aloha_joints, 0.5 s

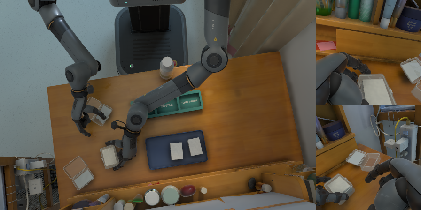R joints -12 43 -22 125 -3 -50 114, 535 -237 74, 51 55 -66, 67 -73 -9, 48, tips 17 2 124, 28 90 125, 6 44 75, -13 40 66. L joints 60 15 -85 66 7 -38 144, 658 -174 28, 19 -70 -69, -94 -33 7, 59, tips 17 5 123, 28 -97 125, 6 -44 75, -13 -40 67. Torso joints 596. Base. Camera 688 4 1449, -16 1 -99, 5 100 0
[1.048, 0.253, -1.486, 1.159, 0.131, -0.670, 2.507, 0.62, 0.017, 0.005, 0.123, 0.028, -0.097, 0.125, 0.006, -0.044, 0.075, -0.013, -0.040, 0.067, -0.202, 0.751, -0.383, 2.178, -0.052, -0.880, 1.989, 0.50, 0.017, 0.002, 0.124, 0.028, 0.090, 0.125, 0.006, 0.044, 0.075, -0.013, 0.040, 0.066, 0.596, 0.000, 0.000, 0.000]

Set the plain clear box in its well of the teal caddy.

[1.048, 0.253, -1.486, 1.158, 0.131, -0.670, 2.507, 0.42, 0.017, -0.010, 0.125, 0.027, -0.083, 0.126, 0.006, -0.044, 0.072, -0.013, -0.040, 0.065, -0.202, 0.751, -0.383, 2.177, -0.052, -0.880, 1.989, 0.50, 0.017, 0.003, 0.124, 0.028, 0.090, 0.125, 0.006, 0.043, 0.075, -0.013, 0.040, 0.066, 0.596, 0.000, 0.000, 0.000]
